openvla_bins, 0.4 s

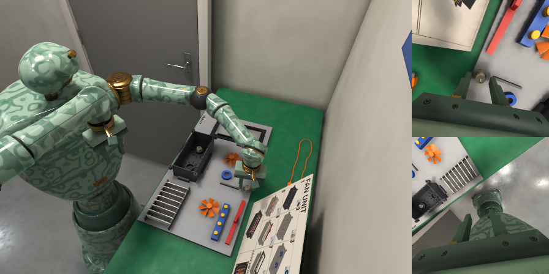R -285 55 830, 1 70 71, -68 53 -51, 40. L 163 193 1044, 0 70 71, -98 -14 15, 40. Camera 918, -1 -71 -71

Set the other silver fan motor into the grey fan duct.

128 128 128 128 128 128 92 128 130 130 128 128 128 1
